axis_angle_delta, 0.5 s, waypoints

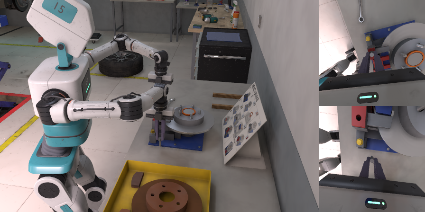R 480 -23 79, 0 0 -100, 97 -26 0, 16. L 495 224 154, 0 0 -100, 95 -33 0, 16. Base. Camera 409 -1257 909, 5 88 -47, 100 -5 0

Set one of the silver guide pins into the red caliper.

right position: 0.0 0.0 0.0; rotation: 0.21 -0.43 -0.88 0.5; gripper: 0.0
left position: 0.0 0.0 -1.2; rotation: 0.00 0.00 1.00 5.0; gripper: 0.0
base: 0.0 0.0 0.0
